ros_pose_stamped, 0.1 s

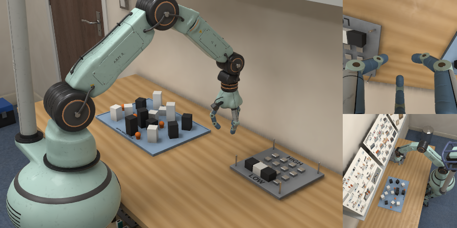R 565 -60 129, 2 2 -100, 30 96 2, 54, tips 0 -35 147, 30 17 146, -30 17 146. Base. Camera -468 -1102 897, 54 72 -44, 79 -61 -3
pose: {position: {x: 0.5650, y: -0.0596, z: 0.1286}, orientation: {x: 0.149, y: 0.989, z: 0.010, w: 0.009}}
gripper: {position: 0.0538}
thumb: {thumb_x: 0.0000, thumb_y: -0.0347, thumb_z: 0.1466}
index: {index_x: 0.0304, index_y: 0.0172, index_z: 0.1465}
middle: {middle_x: -0.0304, middle_y: 0.0174, middle_z: 0.1464}
base: {forward: 0.0000, left: 0.0000, turn_left: 0.000}

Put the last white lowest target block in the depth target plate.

pose: {position: {x: 0.5675, y: -0.0059, z: 0.1286}, orientation: {x: 0.180, y: 0.984, z: 0.016, w: 0.010}}
gripper: {position: 0.0535}
thumb: {thumb_x: 0.0000, thumb_y: -0.0350, thumb_z: 0.1467}
index: {index_x: 0.0304, index_y: 0.0174, index_z: 0.1464}
middle: {middle_x: -0.0299, middle_y: 0.0178, middle_z: 0.1464}
